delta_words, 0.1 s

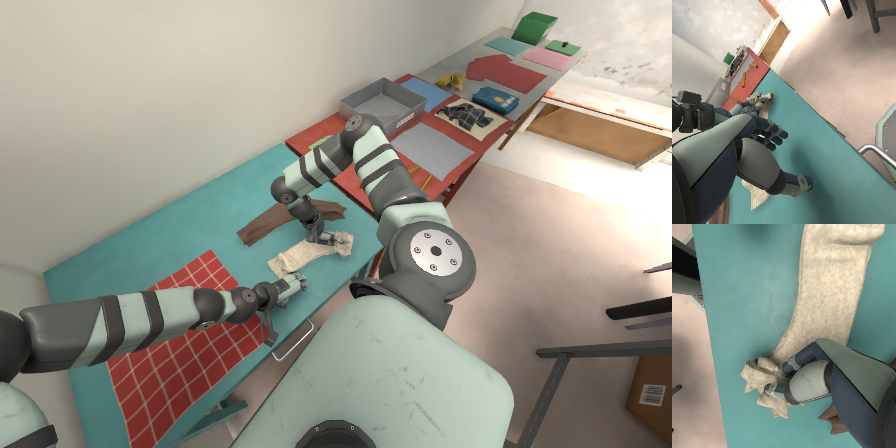R 8 660 336, 87 47 -13, -47 88 7, 4, tips 13 25 106, 17 42 105, 4 42 105, -11 39 102. L -118 639 158, -2 100 0, -69 -1 -72, 59, tips 13 -4 104, 17 -75 105, 3 -75 105, -10 -75 102. Base. Head -52 58. Camera 1491, 0 85 53, 100 0 0

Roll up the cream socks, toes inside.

R left 1 up 1 near 1 tipleft 1 close 4t501519494i500494497m500497498r500502500 L right 0 open 1t500500500m500500500r500500500 B500500500
